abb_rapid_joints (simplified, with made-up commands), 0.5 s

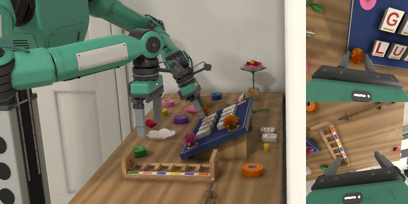R joints 57 56 -66 113 -108 94 -127, 515 -287 197, -1 -1 -100, 0 -100 1, 110. L joints 35 57 -69 118 29 -71 71, 500 283 62, 41 5 -91, 11 -99 0, 43. Torso joints 756. Base. Camera 972 -1443 578, -35 90 -25, 94 34 -8
T_ROB_R: MoveAbsJ [57.0,55.7,-66.0,113.3,-108.2,93.8,-126.8], v10, fine, tool0;
T_ROB_R: g_MoveTo 110.0;
T_ROB_L: MoveAbsJ [35.2,56.9,-68.9,118.0,29.3,-71.0,70.9], v10, fine, tool0;
T_ROB_L: g_MoveTo 43.5;
Set_torso [755.9];
Set_base [0.0,0.0,0.0];

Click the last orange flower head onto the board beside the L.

T_ROB_L: MoveAbsJ [35.2,56.8,-68.9,117.9,29.4,-71.0,70.9], v10, fine, tool0;
T_ROB_L: g_MoveTo 49.7;
Set_base [0.1,0.0,0.0];
